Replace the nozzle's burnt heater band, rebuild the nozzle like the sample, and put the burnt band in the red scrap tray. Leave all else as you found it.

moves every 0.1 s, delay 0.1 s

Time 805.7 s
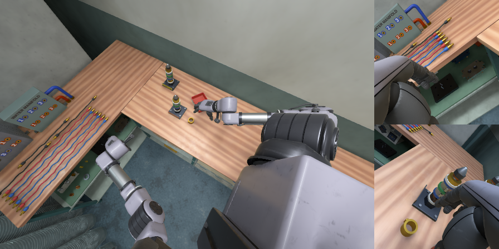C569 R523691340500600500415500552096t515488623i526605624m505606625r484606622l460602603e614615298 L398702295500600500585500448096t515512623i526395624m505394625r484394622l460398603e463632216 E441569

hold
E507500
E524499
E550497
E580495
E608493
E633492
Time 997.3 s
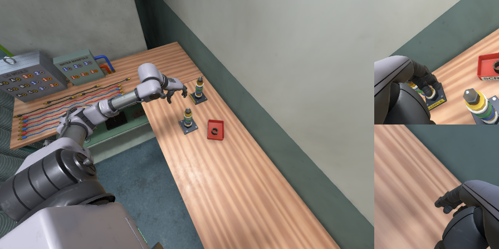C563 R596693181500600500574500567096t515488623i526605624m505606625r484606622l460602603e530616104 L489642367499600501416500446070t515496624i524411625m505411625r489460566l473462559e398613315 E548562

hold
hold
hold
hold
hold
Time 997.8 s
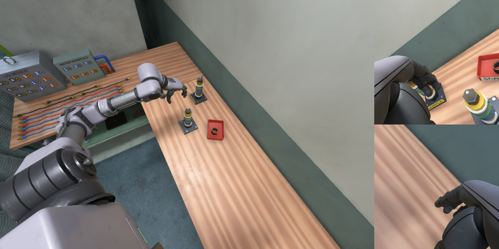C563 R596693181500600500574500567096t515488623i526605624m505606625r484606622l460602603e530616105 L488643367499600501416500446070t515496624i524411625m505411625r489460566l473462559e398613315 E548562

hold
hold
hold
hold
hold
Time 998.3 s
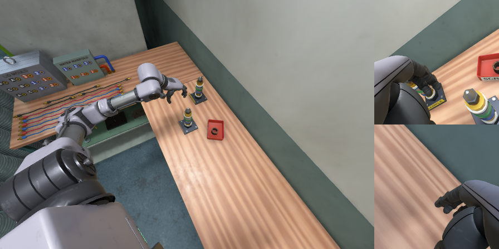C563 R596693181500600500574500567096t515488623i526605624m505606625r484606622l460602603e530616105 L488643367499600501416500446070t515496624i524411625m505411625r489460566l473462559e398613315 E548562

done
